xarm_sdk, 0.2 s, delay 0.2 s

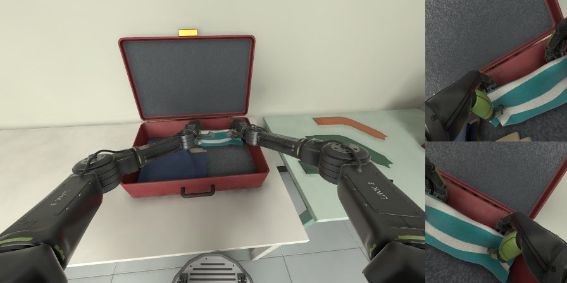R 714 -105 62, 37 23 -90, 92 6 39, 38, tips 14 19 124, 21 72 125, 4 71 125, -13 71 122, -28 73 109. L 701 67 66, 41 -17 -90, -91 -7 -40, 35, tips 14 -21 124, 21 -73 125, 4 -71 125, -12 -69 122, -28 -72 109. Base. Head 0 46. Camera 105 0 624, 69 0 -72, 0 -100 0
right.set_servo_cartesian([714.5, -105.3, 62.5, 156.5, -11.1, 98.7])
right.set_gripper_position(335)
right.move_thumb(13.8, 18.5, 124.4)
right.move_index(21.1, 71.8, 125.5)
right.move_middle(4.5, 71.0, 125.2)
right.move_ring(-12.8, 71.1, 121.5)
right.move_little(-27.7, 73.2, 109.3)
left.set_servo_cartesian([700.9, 66.6, 66.0, -155.8, -10.3, -90.4])
left.set_gripper_position(314)
left.move_thumb(13.8, -21.5, 124.0)
left.move_index(21.0, -72.6, 125.2)
left.move_middle(4.3, -71.4, 125.3)
left.move_ring(-12.3, -69.4, 121.6)
left.move_little(-27.7, -71.5, 109.0)
base.move(0.0, 0.0, 0.0)
head.move(0.0, 45.9)

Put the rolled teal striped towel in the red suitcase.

right.set_servo_cartesian([719.1, -106.2, 82.6, 144.0, -10.0, 100.9])
right.set_gripper_position(321)
right.move_thumb(14.8, 20.7, 124.4)
right.move_index(21.1, 72.7, 125.6)
right.move_middle(4.5, 71.4, 125.2)
right.move_ring(-12.8, 72.4, 121.6)
right.move_little(-27.7, 74.0, 109.3)
left.set_servo_cartesian([705.3, 65.8, 85.1, -143.6, -9.2, -92.5])
left.set_gripper_position(199)
left.move_thumb(15.5, -29.4, 122.9)
left.move_index(21.0, -68.9, 124.6)
left.move_middle(4.3, -70.5, 124.4)
left.move_ring(-12.2, -70.6, 121.6)
left.move_little(-27.7, -72.4, 109.0)
base.move(0.0, -0.2, 0.0)
head.move(0.0, 45.8)
